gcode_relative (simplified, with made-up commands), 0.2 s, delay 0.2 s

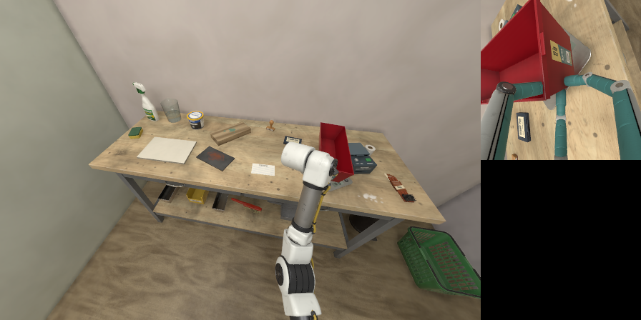R 893 -304 1044, 43 -58 -69, -30 63 -72, 2, tips 0 -1 198, 10 6 198, -9 5 198. Base. Head 5 45. Camera 415 3 1576, 70 6 -71, 9 -100 0

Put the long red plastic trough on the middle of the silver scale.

G91 G1 X-0.7 Y0.3 Z-20.7 A0.1 B0.0 C-0.1 S17.5
